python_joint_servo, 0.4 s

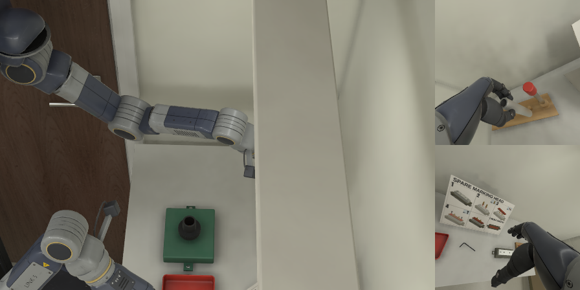R joints 17 64 -28 93 24 -112 22, 566 -174 402, 0 0 -100, 100 0 0, 96, tips 15 -12 123, 21 106 124, 4 106 125, -13 107 122, -28 104 102. L joints 22 50 -25 67 -1 -82 34, 654 333 223, 0 0 -100, -82 -57 0, 17, tips 15 -31 124, 24 -63 125, 6 -63 125, -10 -42 56, -22 -41 51. Torso joints 734. Base. Camera 918 -650 1664, -24 56 -79, 91 42 2
right.servo_j([0.303, 1.119, -0.484, 1.624, 0.418, -1.955, 0.378])
right.gripper.move(0.096)
right.move_thumb(0.015, -0.012, 0.123)
right.move_index(0.021, 0.106, 0.124)
right.move_middle(0.004, 0.106, 0.125)
right.move_ring(-0.013, 0.107, 0.122)
right.move_little(-0.028, 0.104, 0.102)
left.servo_j([0.385, 0.871, -0.428, 1.172, -0.023, -1.433, 0.595])
left.gripper.move(0.017)
left.move_thumb(0.015, -0.031, 0.124)
left.move_index(0.024, -0.063, 0.125)
left.move_middle(0.006, -0.063, 0.125)
left.move_ring(-0.010, -0.042, 0.056)
left.move_little(-0.022, -0.041, 0.051)
torso.move(0.734)
base.move(0.000, 0.000, 0.000)

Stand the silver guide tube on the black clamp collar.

left.servo_j([0.402, 0.710, -0.457, 1.541, -0.027, -1.632, 0.536])
left.gripper.move(0.002)
left.move_thumb(0.016, -0.043, 0.121)
left.move_index(0.023, -0.057, 0.123)
left.move_middle(0.006, -0.057, 0.123)
left.move_ring(-0.010, -0.042, 0.057)
left.move_little(-0.021, -0.040, 0.051)
